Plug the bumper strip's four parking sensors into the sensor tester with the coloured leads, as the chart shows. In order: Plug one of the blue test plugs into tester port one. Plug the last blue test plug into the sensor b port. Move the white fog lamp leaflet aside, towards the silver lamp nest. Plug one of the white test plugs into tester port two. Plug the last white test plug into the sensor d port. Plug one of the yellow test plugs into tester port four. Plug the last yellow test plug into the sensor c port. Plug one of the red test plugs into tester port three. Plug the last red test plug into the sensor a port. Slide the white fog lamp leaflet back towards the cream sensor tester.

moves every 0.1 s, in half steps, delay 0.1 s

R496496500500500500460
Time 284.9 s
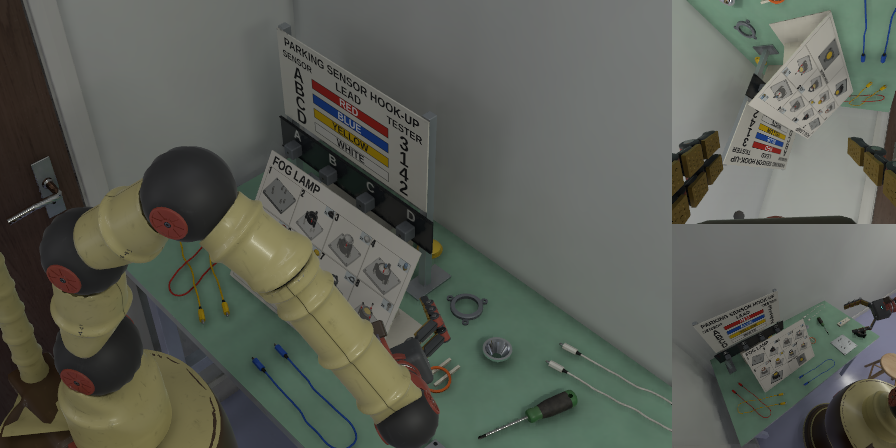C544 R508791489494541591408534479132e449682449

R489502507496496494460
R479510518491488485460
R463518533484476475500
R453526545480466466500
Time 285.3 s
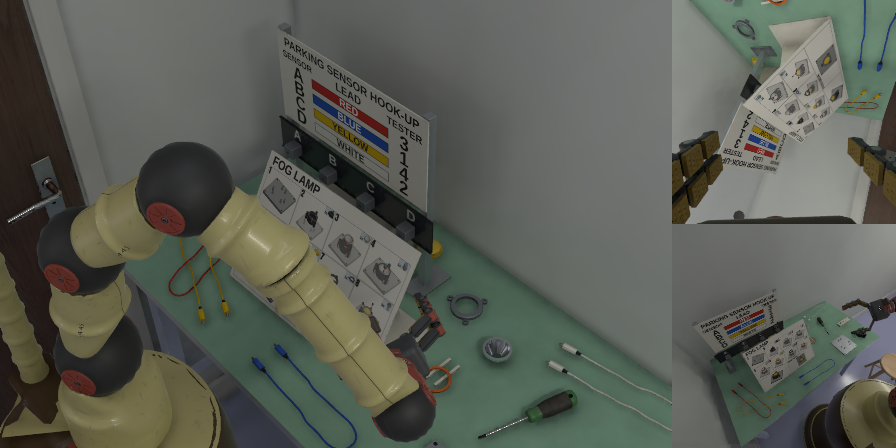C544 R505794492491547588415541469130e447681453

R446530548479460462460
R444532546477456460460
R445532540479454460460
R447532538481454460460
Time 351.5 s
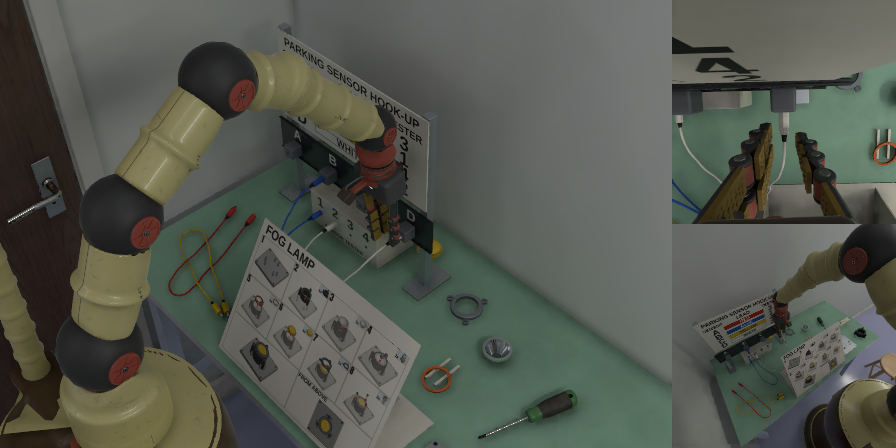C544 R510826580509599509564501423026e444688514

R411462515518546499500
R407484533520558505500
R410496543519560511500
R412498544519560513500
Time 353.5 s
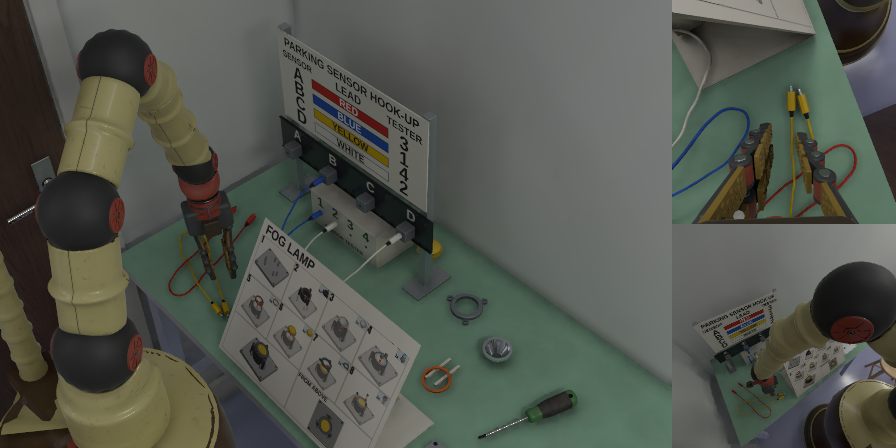C544 R426857585504600495405503470026e413698536

R500518494
R500500498500500500500
hold
hold
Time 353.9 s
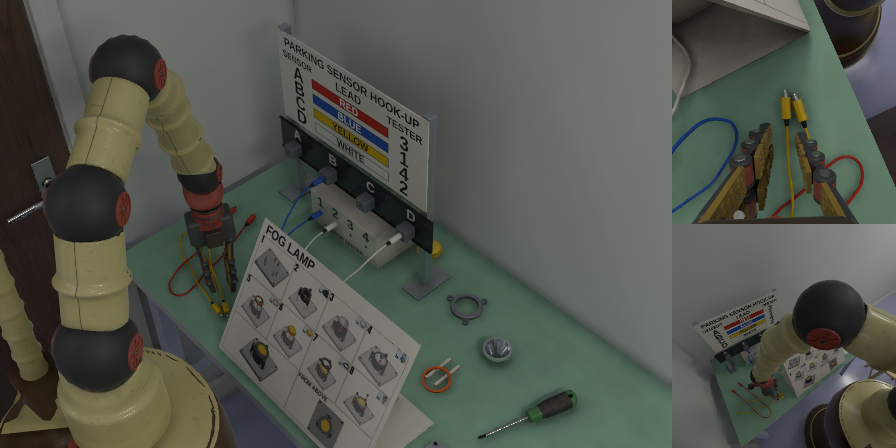C544 R426863585503600491404500472026e414703541

hold
R502514500500498500500
R506528500
R504532498
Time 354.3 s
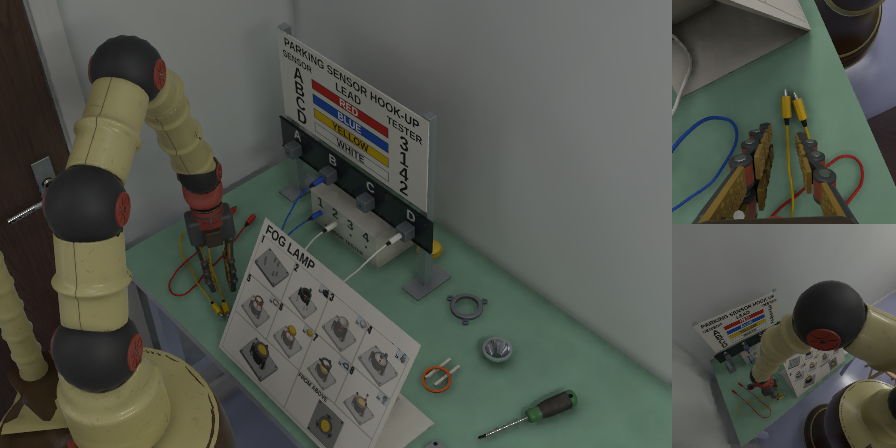C544 R426864585503600491404500472026e414704542

R502522496
R501512484
R504502478
R504498474
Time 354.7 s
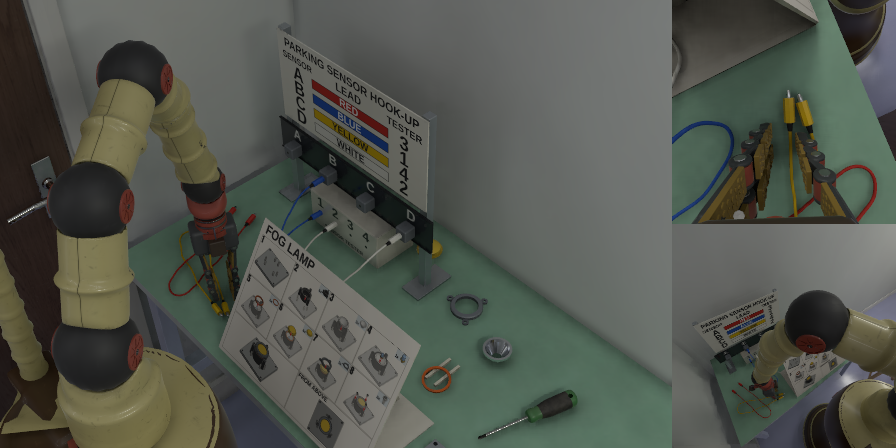C544 R427870584503599490404500471026e415707544

R504498476
R505500480
R505502486
R503502490
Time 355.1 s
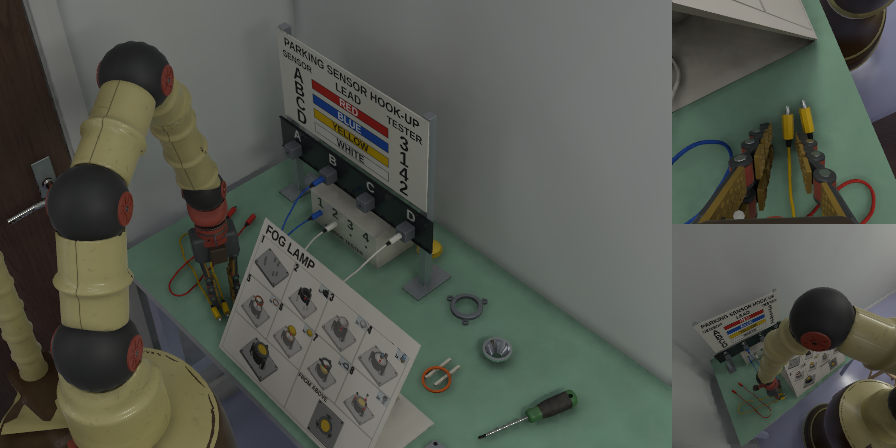C544 R428871580503600491404500471026e416707543

R501500492498500500500
R499500492
hold
hold
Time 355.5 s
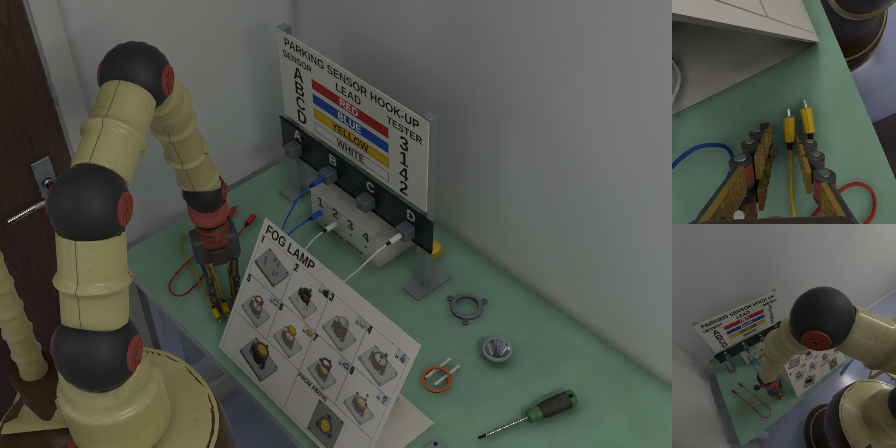C544 R428871580503600491404500471026e416707543

hold
hold
hold
hold
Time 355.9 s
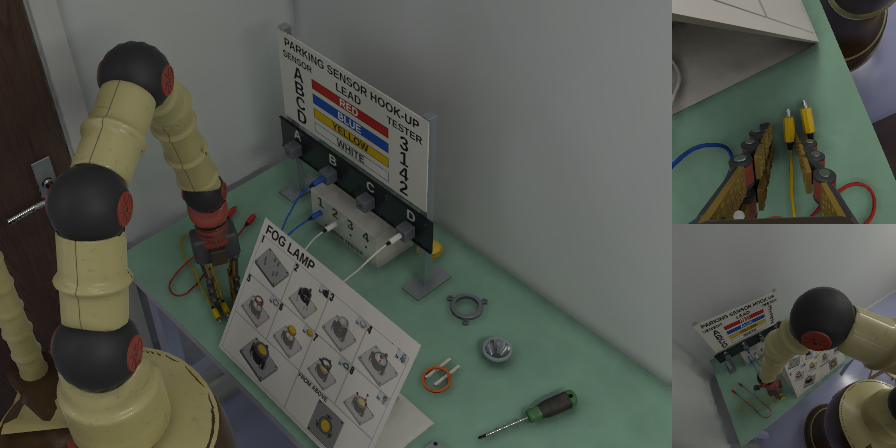C544 R428871580503600491404500471026e416707543

R501502492498500500474
R501502490
hold
R501502490
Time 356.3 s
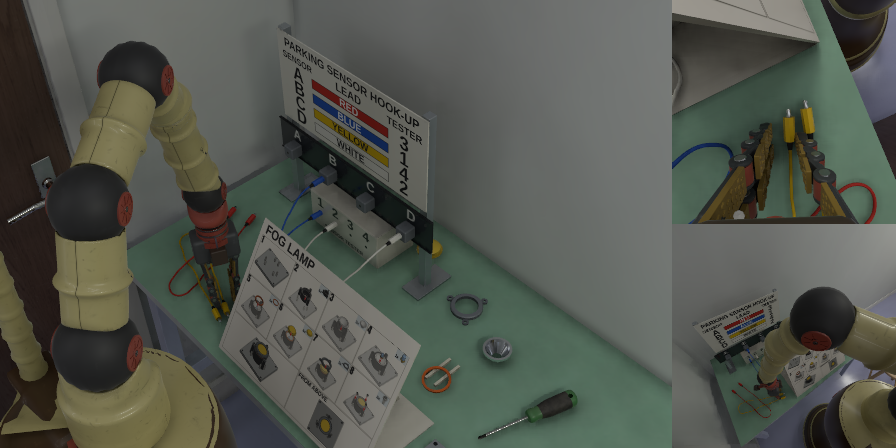C544 R428871580503600491404501471026e416707543

hold
hold
hold
hold
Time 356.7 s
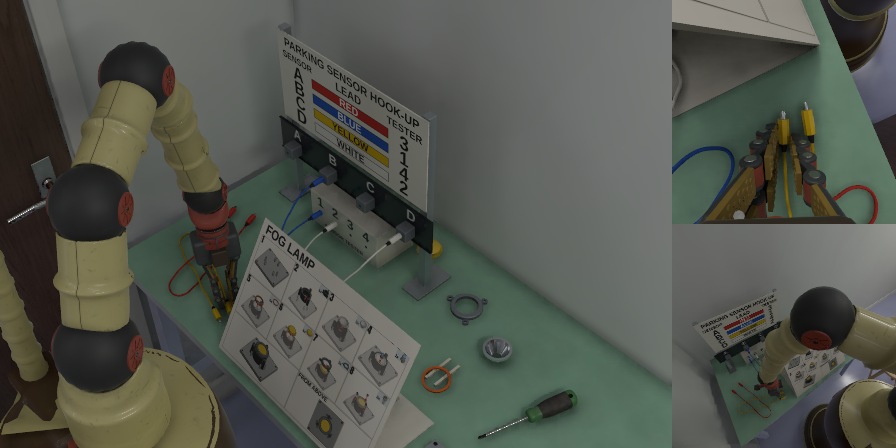C544 R428871579504600491404501471012e416707543

hold
R496474500504498500500
R496442504508494501500
R495406514512492499500
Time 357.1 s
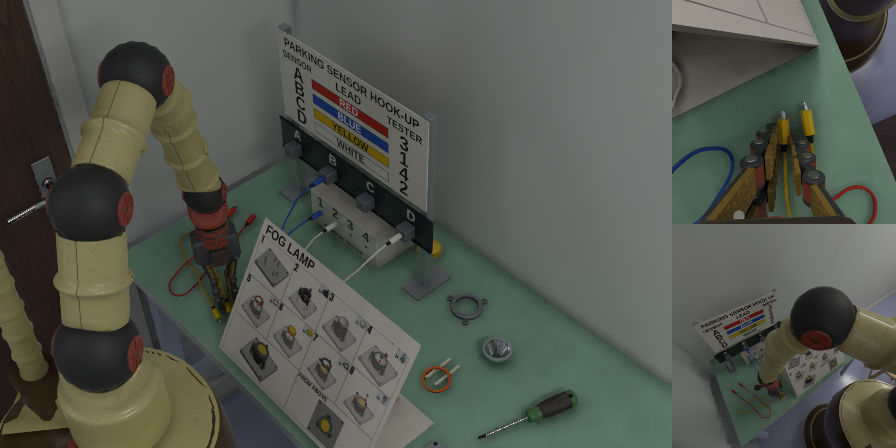C544 R428868579504600493405501470011e415702539

R493386516514492499500
R492374521516490499500
R492370521516488499500
R492370525514486497500
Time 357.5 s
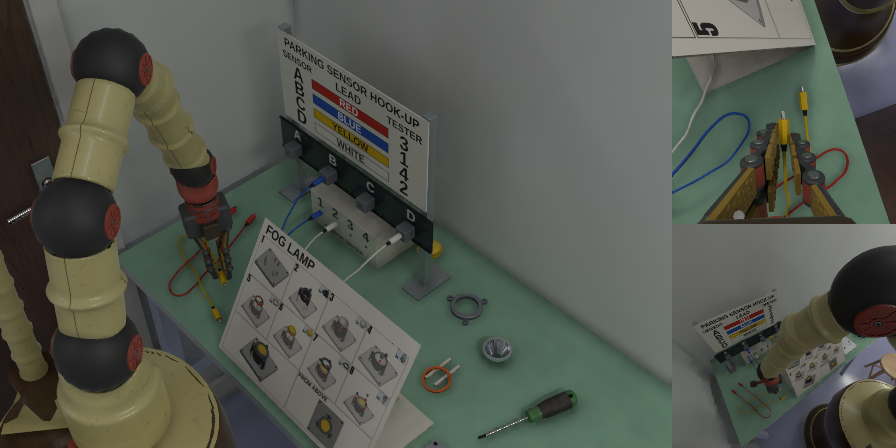C544 R426844583505600504407506464011e411686521

R490370525512486497500
R490370527510486499500
R490370527508484499500
R490370529506484498500
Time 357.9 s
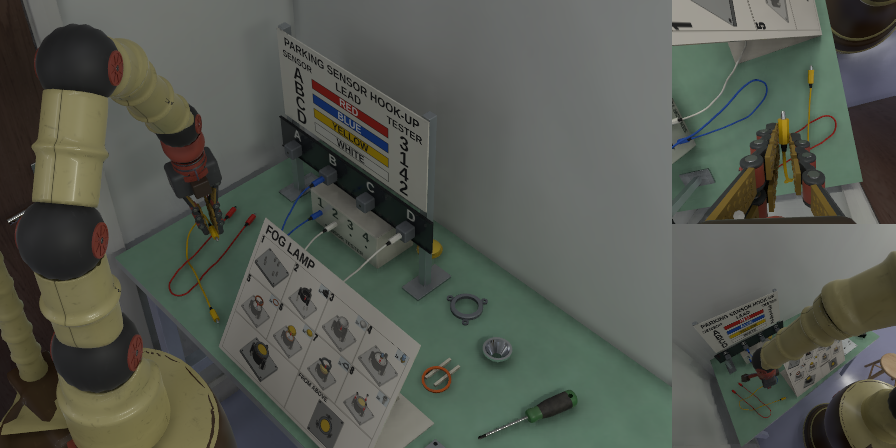C544 R425817589506599514411512455011e406675503

R488370529506484498500
R488370529506482498500
R488370531506482496500
R488370531506482496500
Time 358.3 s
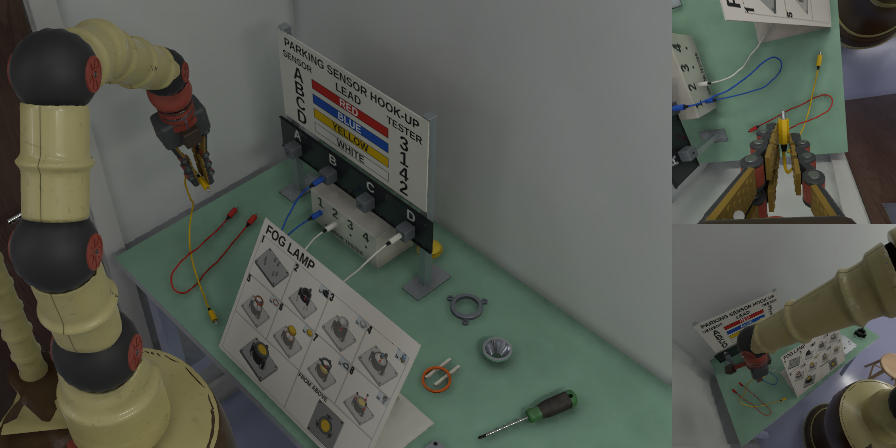C544 R422791595506598520418516445011e404669491

R488372531506482496500
R490370529506482498500
R490370529506482498500
R488370527506482496500
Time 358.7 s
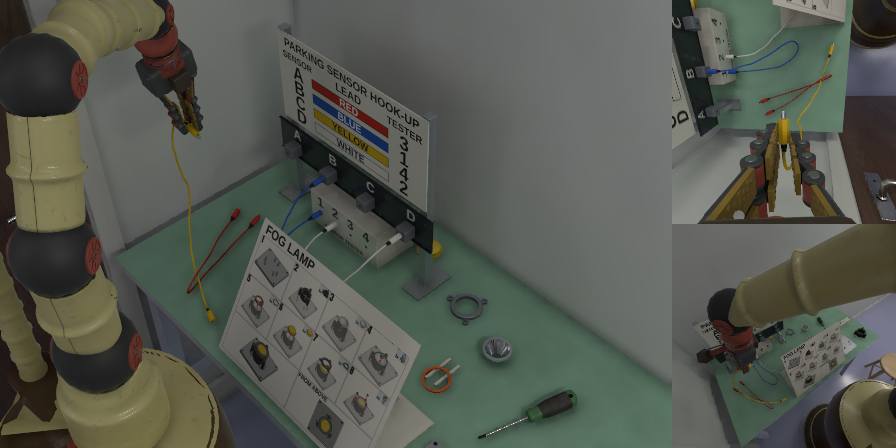C544 R420764602505597525426520436011e402666484

R488372529506482494500
R490370529506480494500
R498374530506476494500
R512382529505466488500
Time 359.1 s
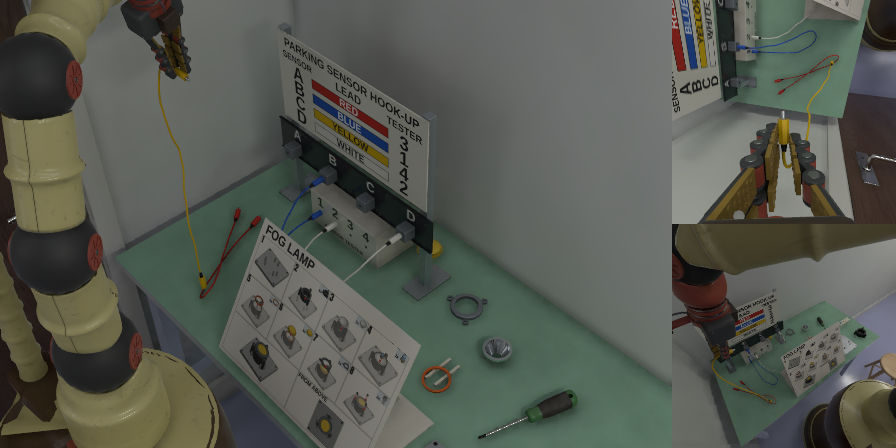C544 R418740607505595529435525428011e402665483

R528404526503458484500
R547470516502452480500
R558544504500450480500
R550598496497460482500
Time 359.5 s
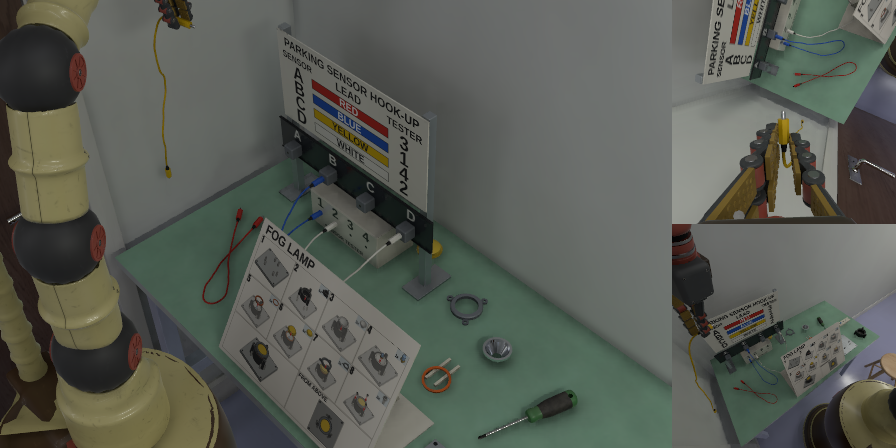C544 R423723613506594533462532414011e403665487

R533616490499472486500
R525624488499478490500
R529624484499480490500
R544620479497478490500
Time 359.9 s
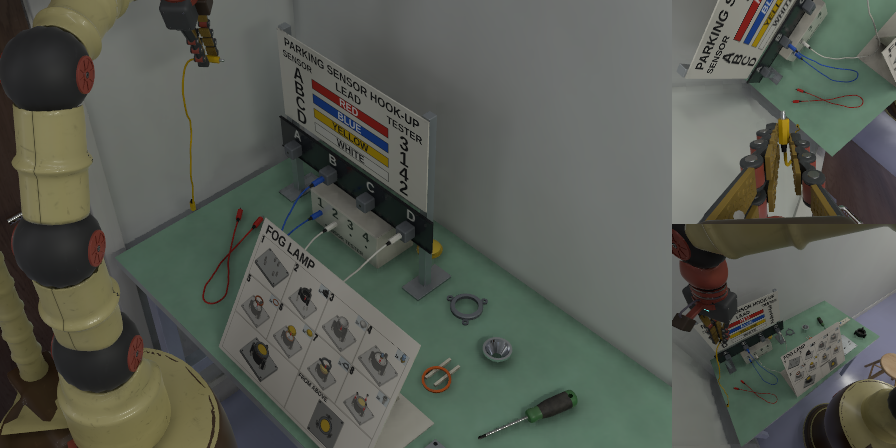C544 R431746613507594533487533407011e405666488

R556616476495476488500
R566610473495474488500
R572604471493472485500
R578598470493470485500
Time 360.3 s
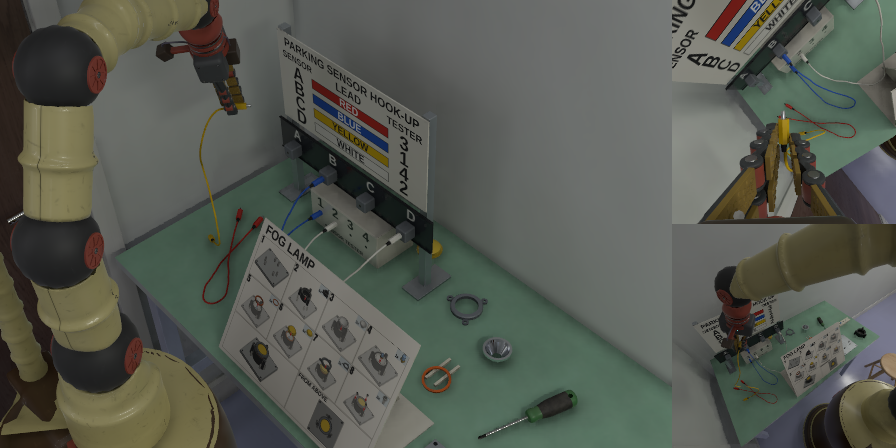C544 R444773608509595531509530405011e409670495

R581596468491468485500
R585596468491468485500
R587594468489468485500
R588592471485468487500
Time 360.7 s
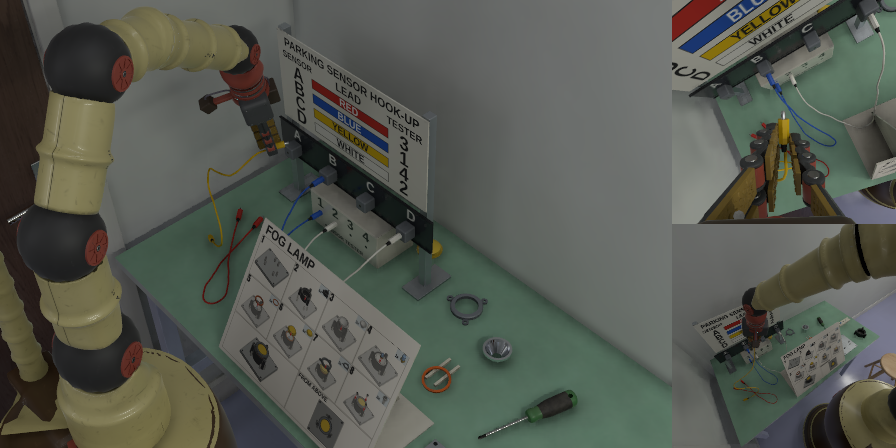C544 R462794603512596527534522408011e417675503

R588590471481466489500
R586592472481466493500
R582598476480468495500
R567608483482474497500
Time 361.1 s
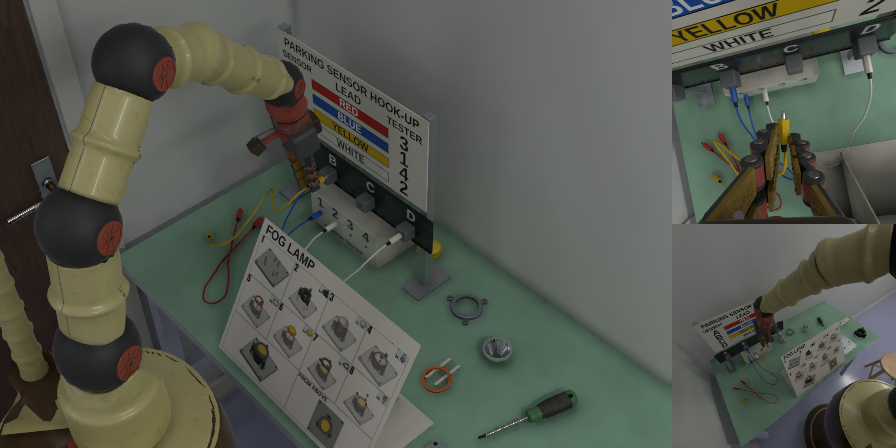C544 R480814598511598517556508418011e430684516

R551616490484482499500
R532622498490490501500
R520624504494496504500
R512620503
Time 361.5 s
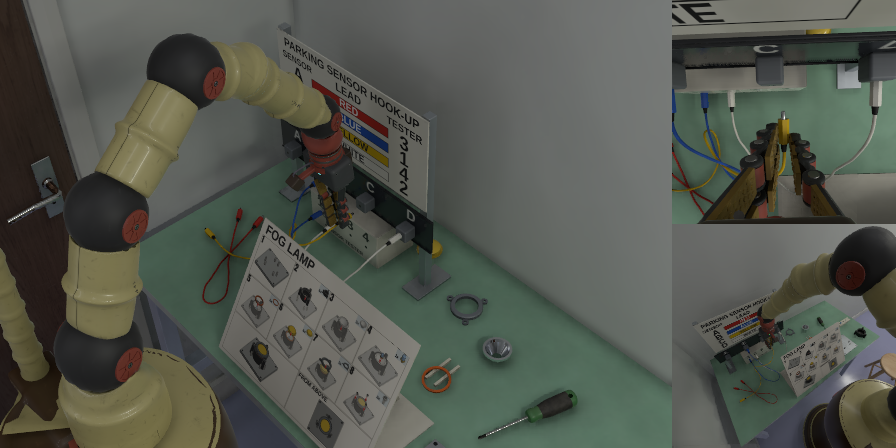C544 R490839597509599508566500425011e442700530

R510610503498500502500
R506584502
R502556500
R500526498
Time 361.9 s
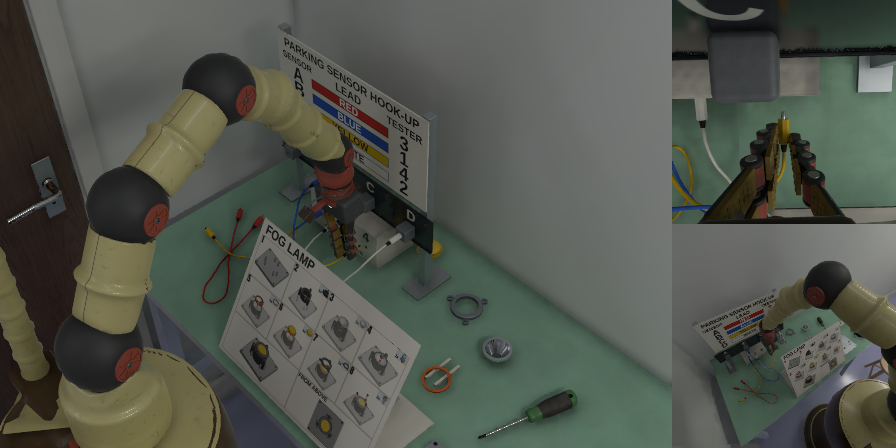C544 R492860599507600505566500425011e448712538

hold
hold
R498498498
hold
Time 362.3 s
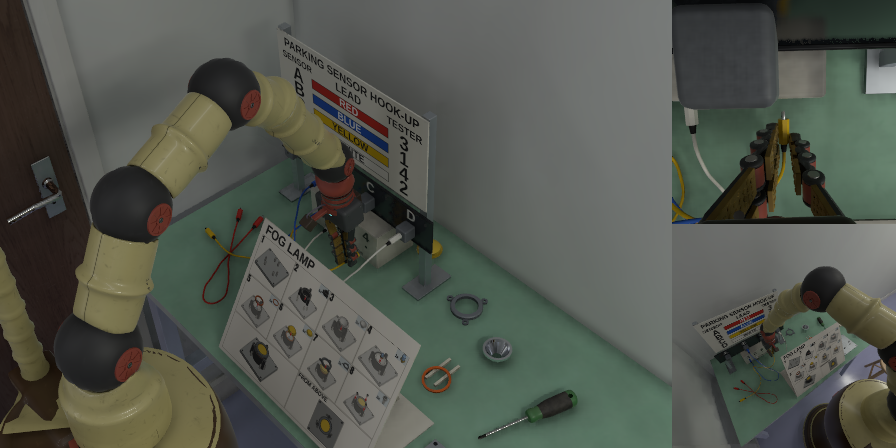C544 R492862598507600506566500425011e448713538

hold
hold
hold
R500496498
R504494502
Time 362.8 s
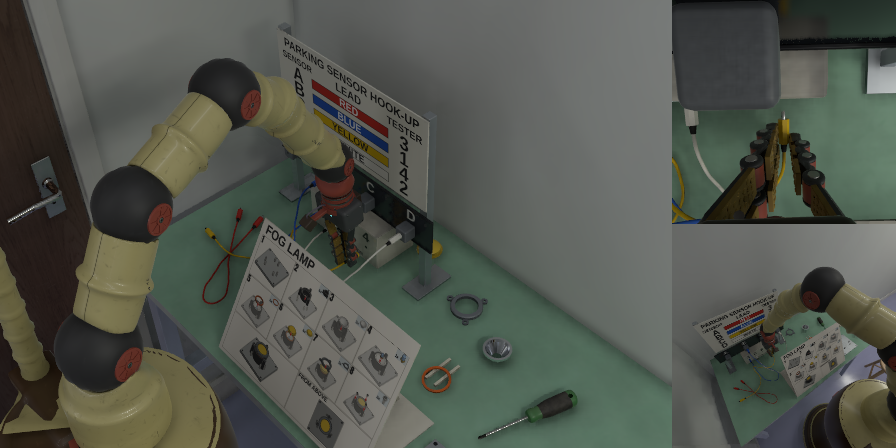C544 R492862599507600506566500425011e448713539

R506492504
R508490505
R508490503
R508492503
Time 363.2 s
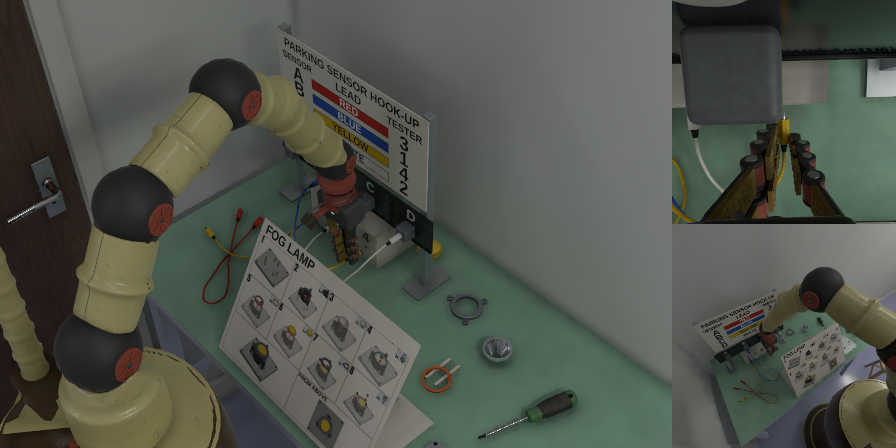C544 R493861600507600506566500425011e449713539

R506494502
R506496504
R508496505
R508496505
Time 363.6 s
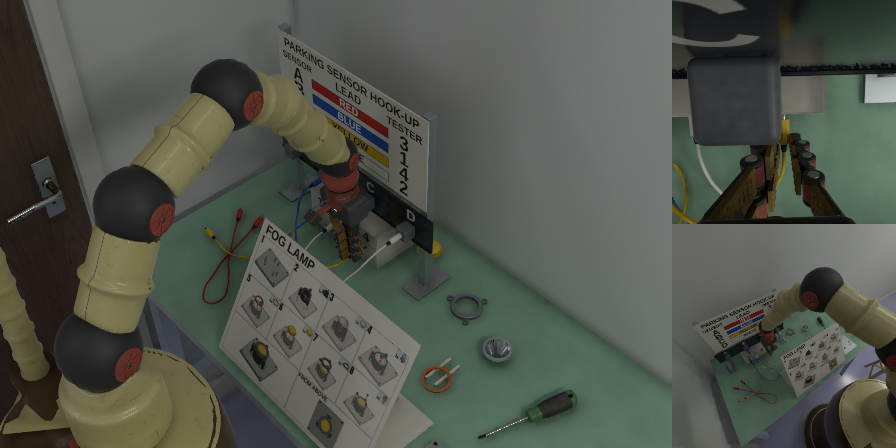C544 R495861601507600506566500425011e449714539

R510494507
R510494507
R511494509
R513494509
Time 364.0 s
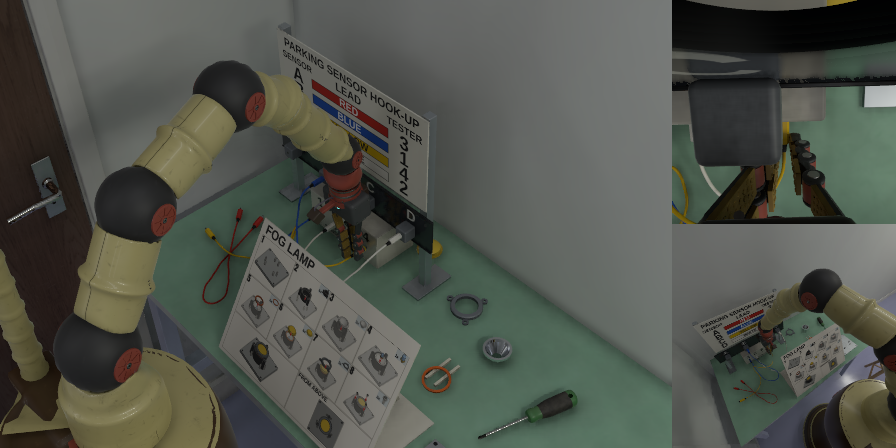C544 R496861602507600505566500425011e450715540

R515494511
R515494511
R513492511
R515492511
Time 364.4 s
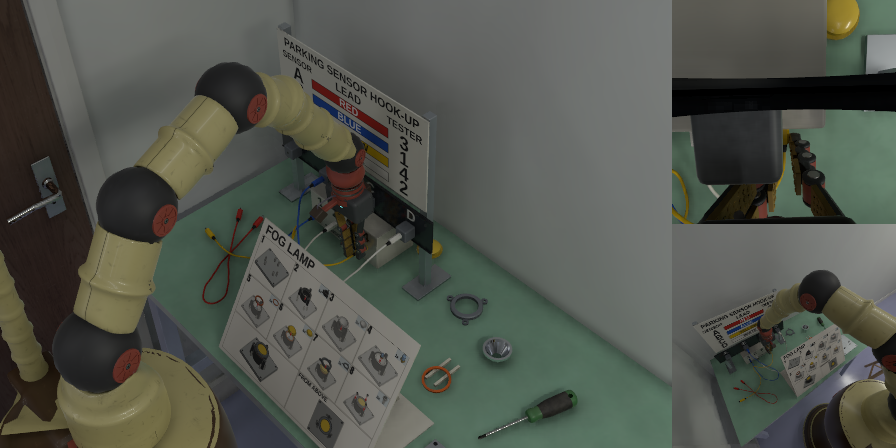C544 R497861603506600505566499425011e451716540

R517492513
R519492515
R502498498500500500500
R500496498504500498500
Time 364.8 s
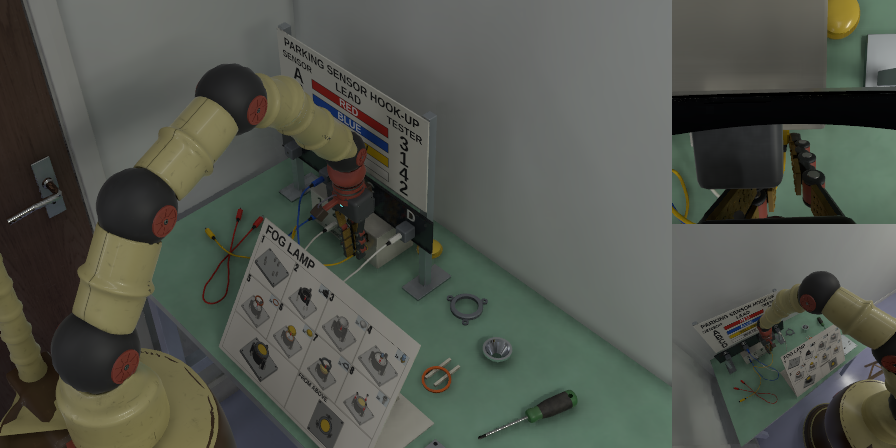C544 R497861603505600504566499425011e451717541

hold
hold
hold
hold
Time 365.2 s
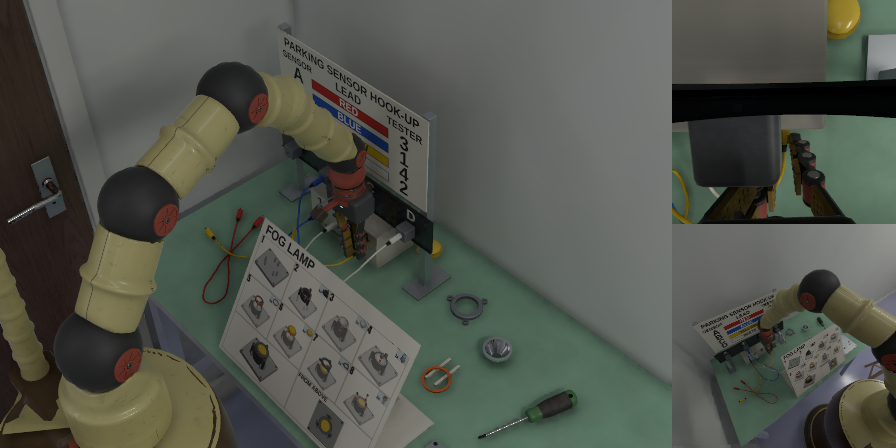C544 R497861603506600505566500425011e451716540

R500494498502502496500
R498494496
R498492496502500498500
R498492496
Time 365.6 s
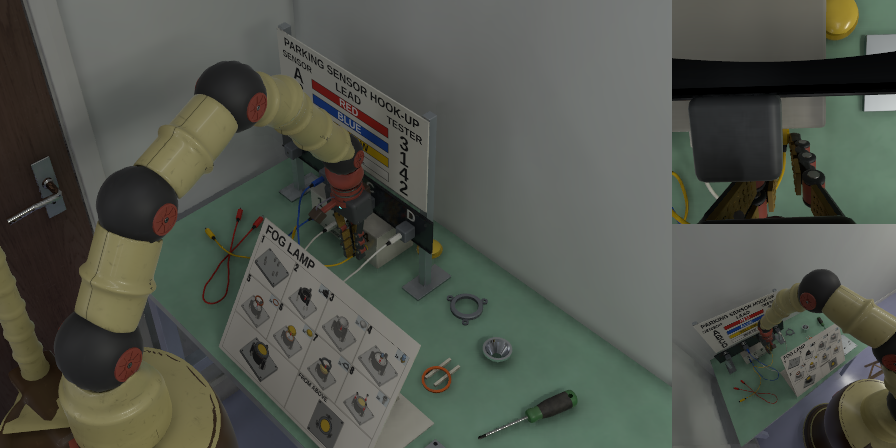C544 R497861603507600506566500425011e450715540

hold
hold
R498496496
hold
hold
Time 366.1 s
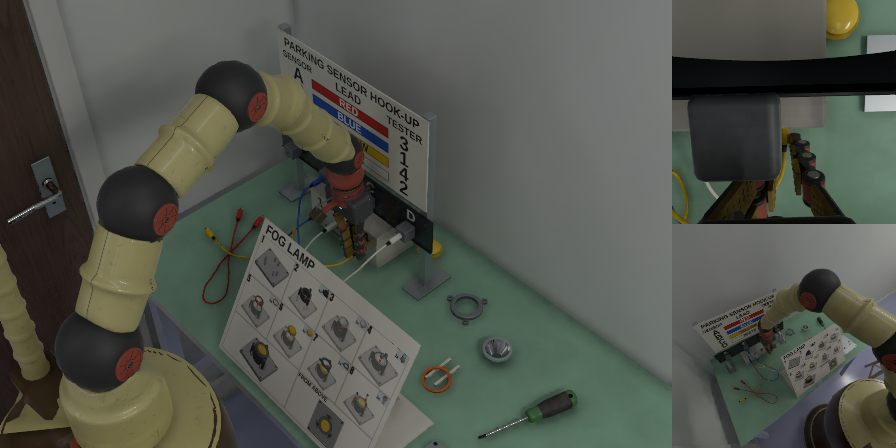C544 R497861603507600506566500425011e450715540

hold
R498496496500500500515
hold
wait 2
R500496498
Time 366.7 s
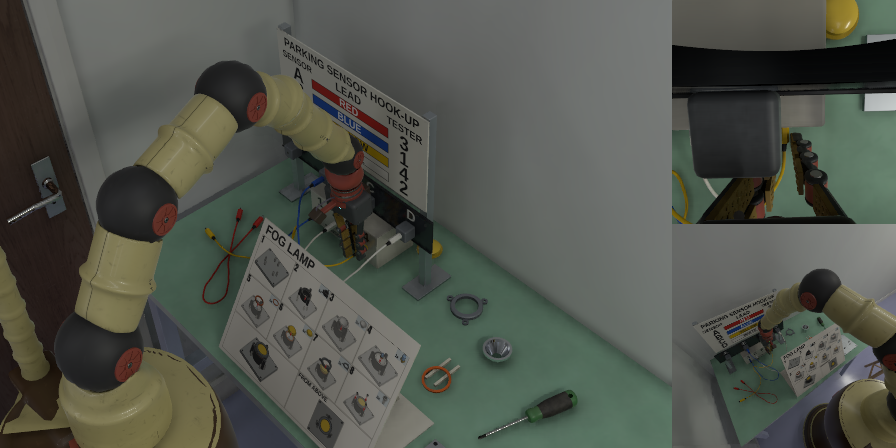C544 R497861602507600506566500425018e450715540

hold
R496488496
R489464489
R483434483502500498500
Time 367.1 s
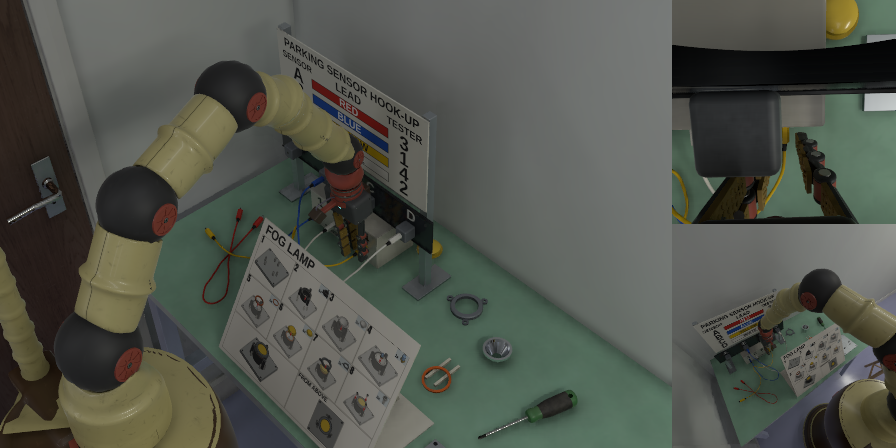C544 R497861602507600506566500425027e450715539

R478406478504500496500
R474390476504500496500
R471380480504498494500
R463384487504490494500
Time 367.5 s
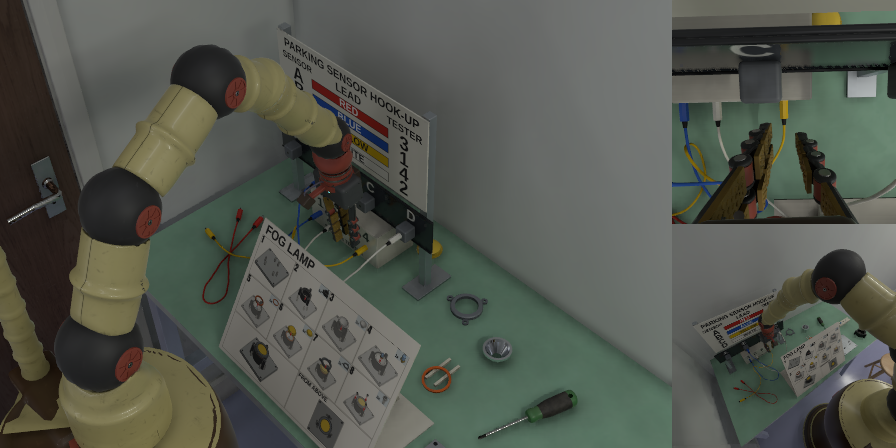C544 R491840598510599509566500425027e440696527

R440398501507476492500
R418420518509462493500
R403448535509450491500
R396476546509442489500
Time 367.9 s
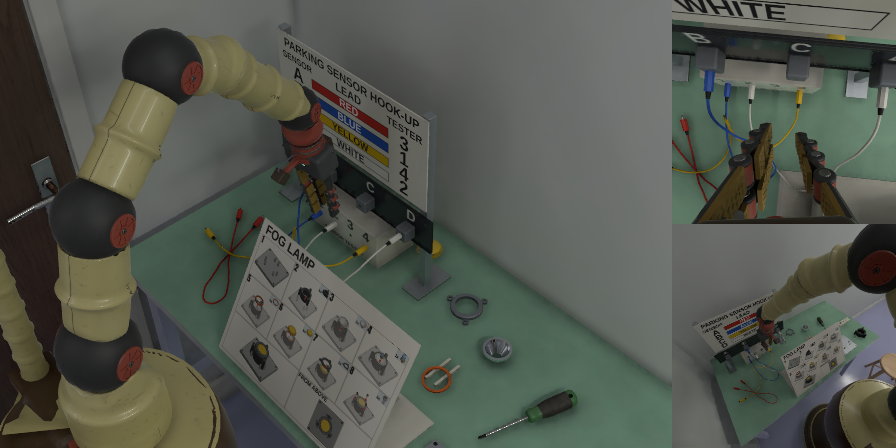C544 R478821600514597518580500440027e427685518

R394496552507440488500
R392510552505438490500
R390520550501438492500
R390530546497440492500
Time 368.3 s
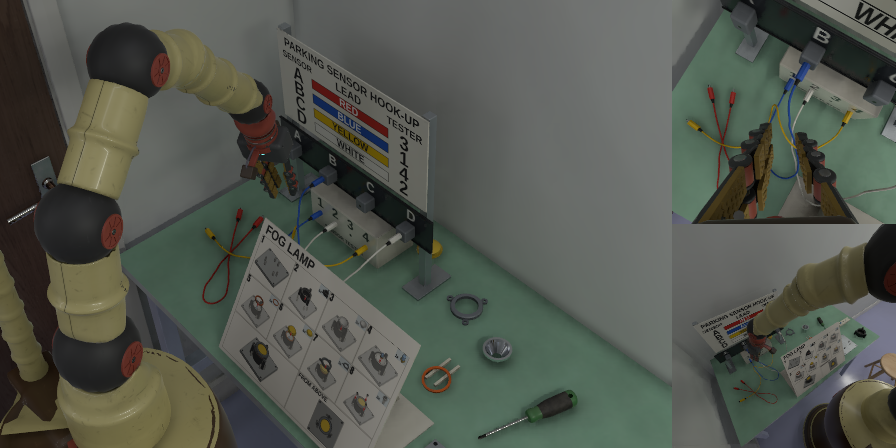C544 R458821610513596526596494474027e420684519

R392540546492440493500
R395550542488442497500
R399558540486444499500
R405568535486448501500
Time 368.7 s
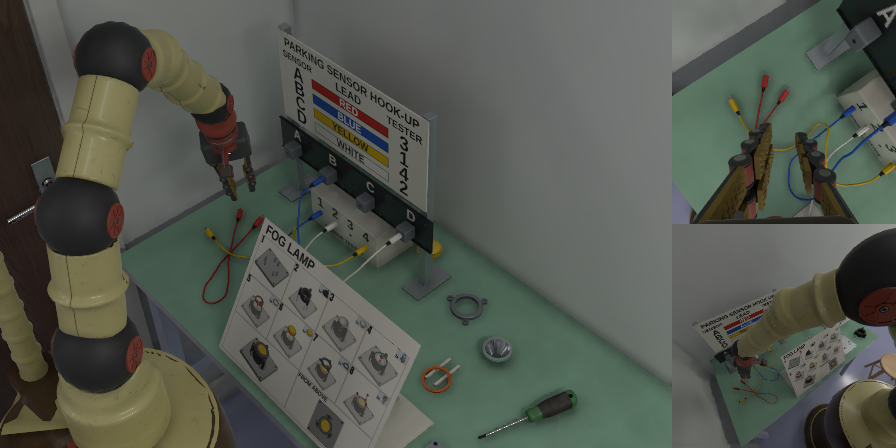C544 R436829620507597525598489517027e414690529

R418584528488454505500
R434596521487464507500
R457602513487476507500
R475594506490486505500
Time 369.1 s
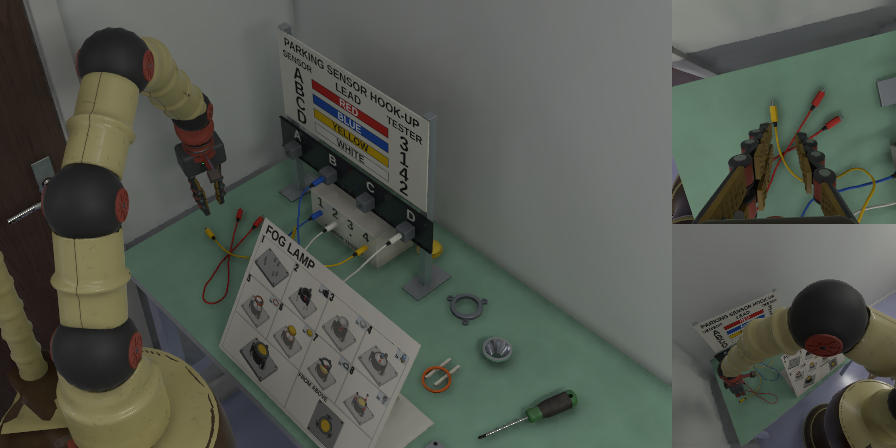C544 R417849628498599514586495551027e409707548

R490572499494494504500
R498544496498498504500
R500516494
hold
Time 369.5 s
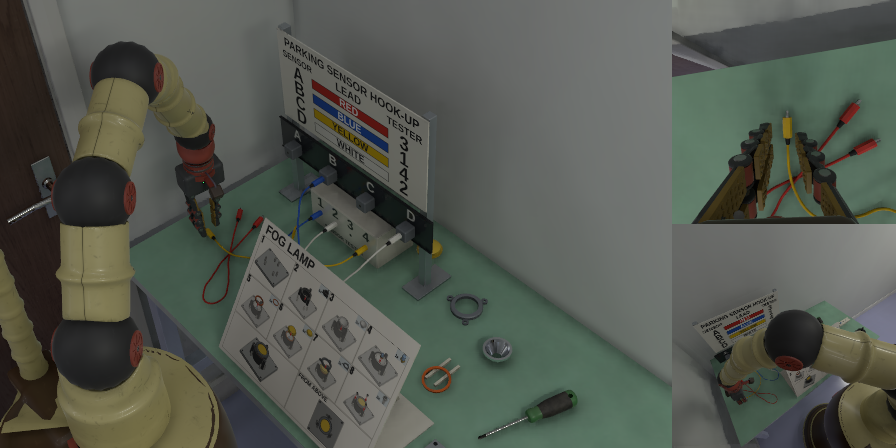C544 R415863629495599509583500555027e410715554

R500496498
hold
hold
hold
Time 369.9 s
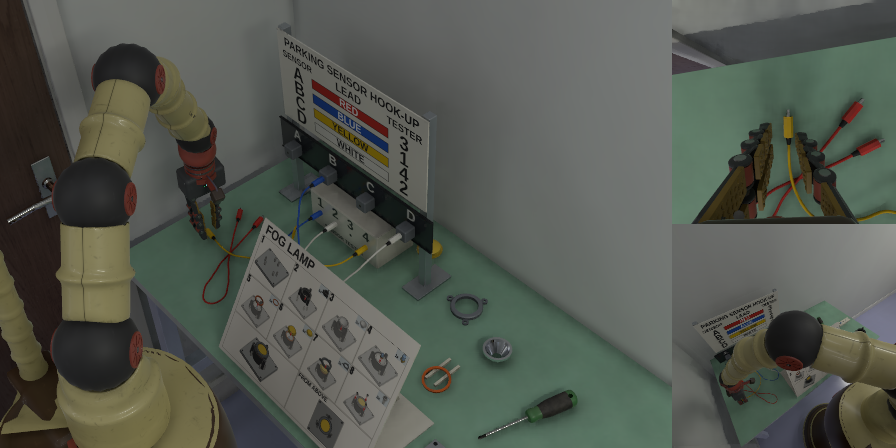C544 R415863628494599509584500555027e410715554

R502494498
hold
hold
hold
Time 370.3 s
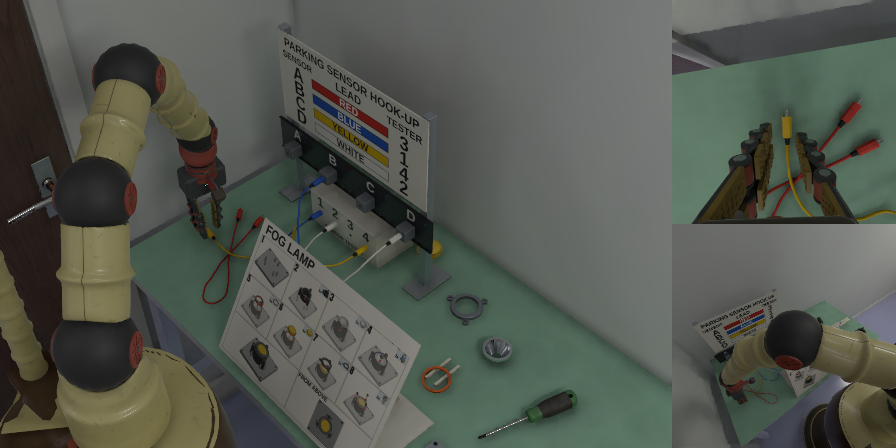C544 R415863629494599509584500555027e410715554

R502508498500502500500
R506520498498504500500
R506528496
R502524498
R498520496
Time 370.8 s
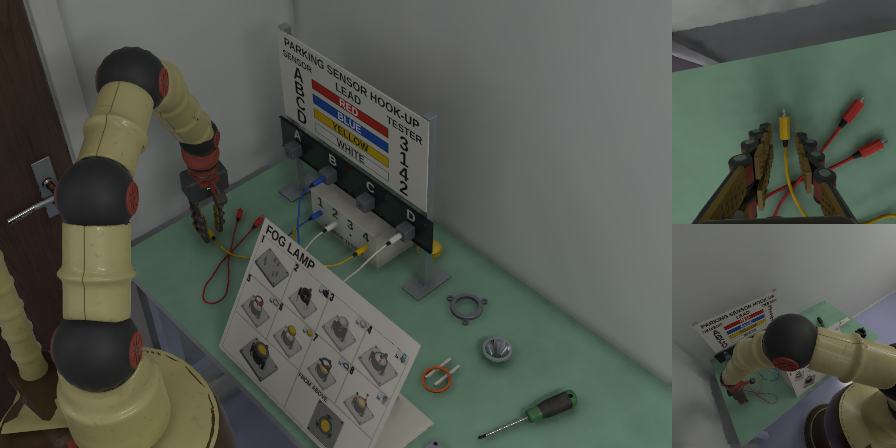C544 R416867629495600508584500553027e411718556

R498514496
hold
hold
hold
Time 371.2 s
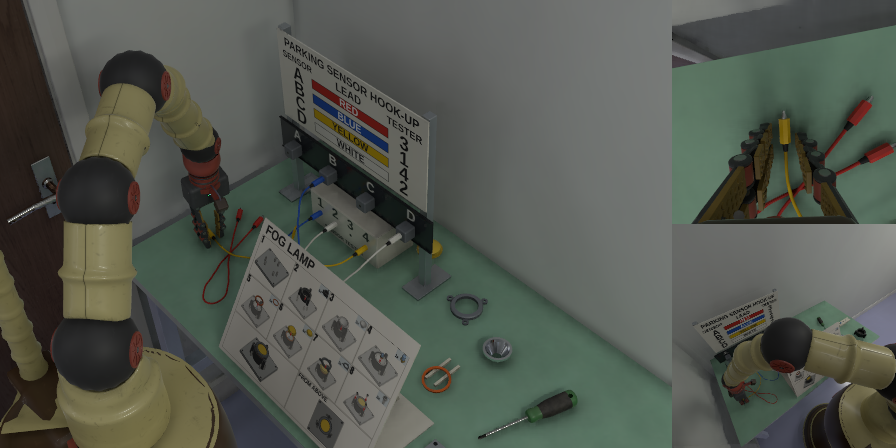C544 R416870629495600508585500553027e411720557

R500502496500500500474
hold
hold
hold
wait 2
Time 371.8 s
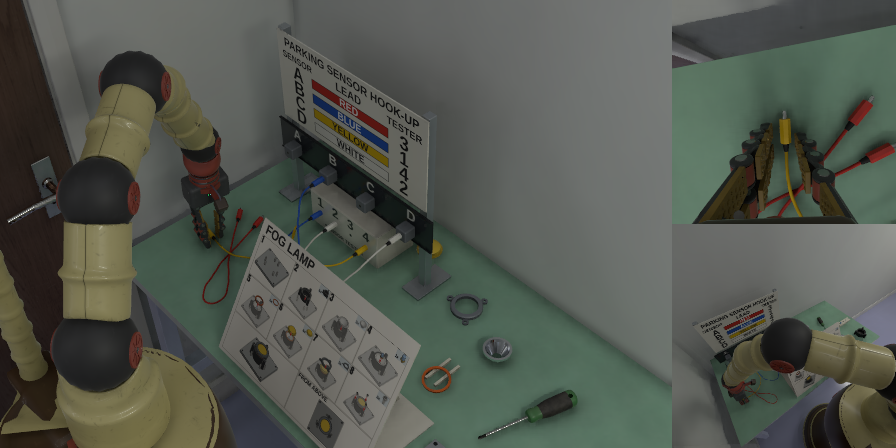C544 R416871629494600507585501553023e411720557

hold
hold
hold
hold
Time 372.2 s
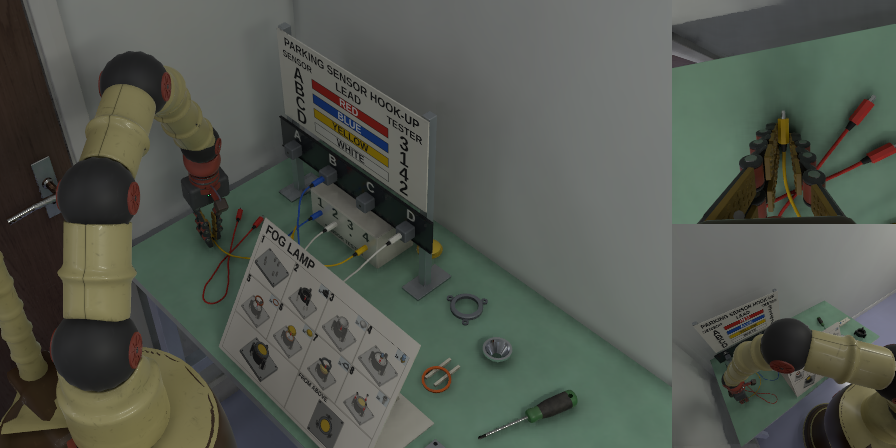C544 R416871628494600507585501553012e411721557

hold
hold
hold
hold
R502474498504500498500
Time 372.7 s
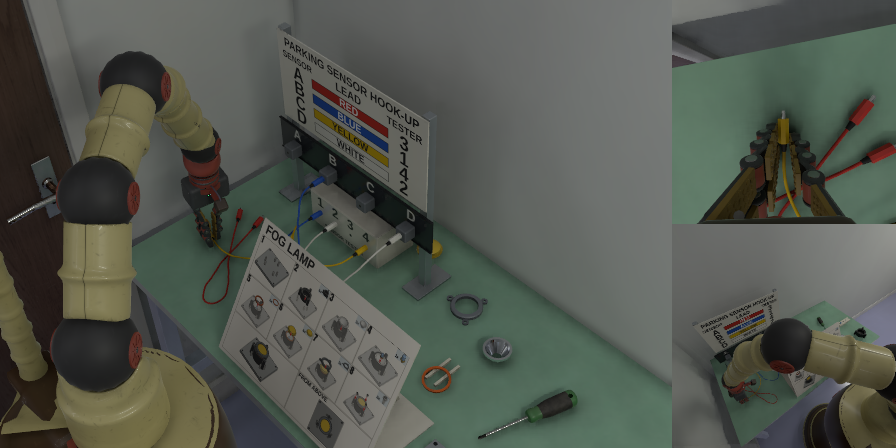C544 R416871628494600508585501553011e411721557

R502444498506500498500
R500408496506502496500
R503388492506504496500
R513376485508508497500
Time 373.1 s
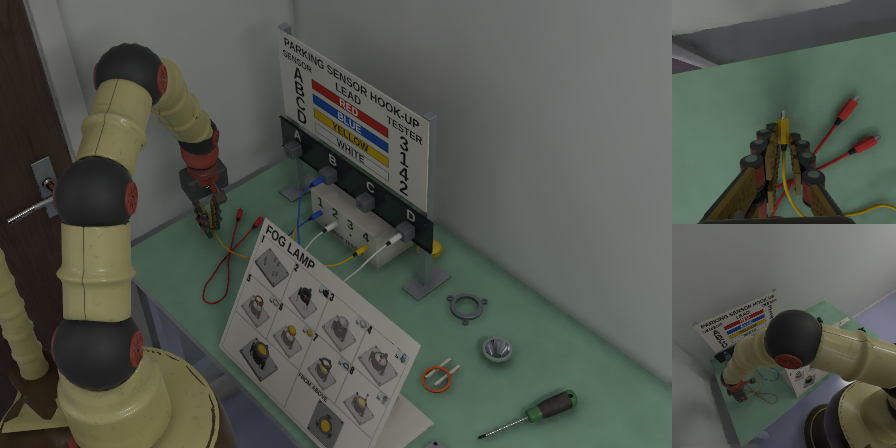C544 R416861628496599511585498553011e410713552

R528378476508516497500
R545390461508528499500
R560404448510540499500
R577428436510548501500
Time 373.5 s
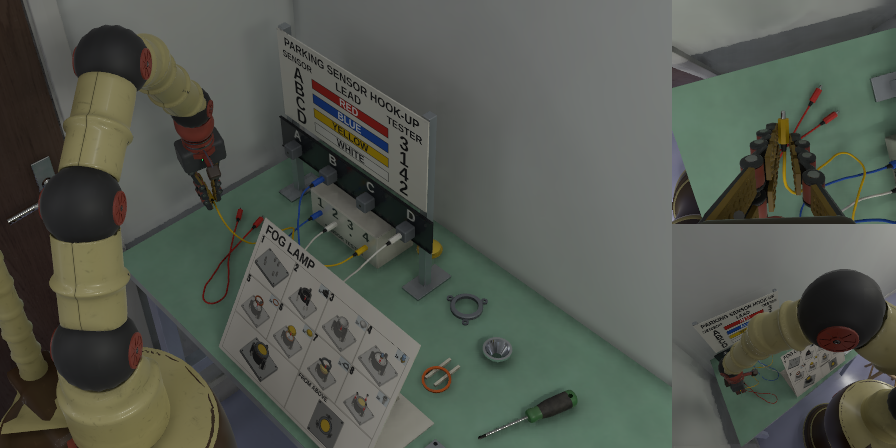C544 R422837624500598519590492542011e410695536

R588446426510554501500
R594464423512560503500
R598470423512562503500
R602476429510562505500
